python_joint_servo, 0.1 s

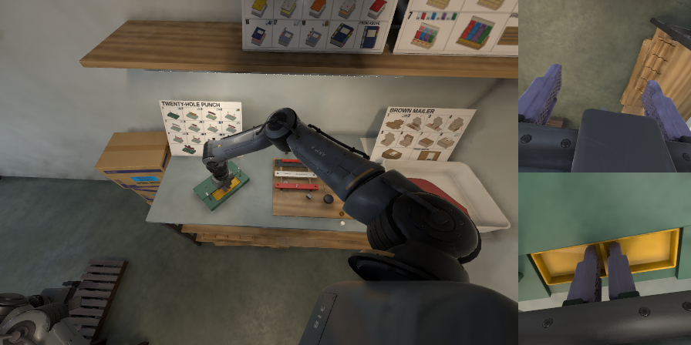R joints 80 29 -119 63 -56 7 -41, 566 -289 30, 0 0 -100, -19 -98 0, 14. L joints 34 6 -3 74 20 -110 15, 604 303 151, 0 0 -100, 58 -82 0, 94. Torso joints 572. Base. Camera 200 -57 811, 30 -44 -85, -82 -57 0
right.servo_j([1.404, 0.507, -2.073, 1.092, -0.979, 0.123, -0.724])
right.gripper.move(0.014)
left.servo_j([0.599, 0.106, -0.054, 1.295, 0.352, -1.911, 0.265])
left.gripper.move(0.094)
torso.move(0.572)
base.move(0.000, 0.000, 0.000)

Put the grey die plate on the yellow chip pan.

right.servo_j([1.452, 0.539, -2.058, 1.157, -1.021, 0.116, -0.709])
right.gripper.move(0.030)
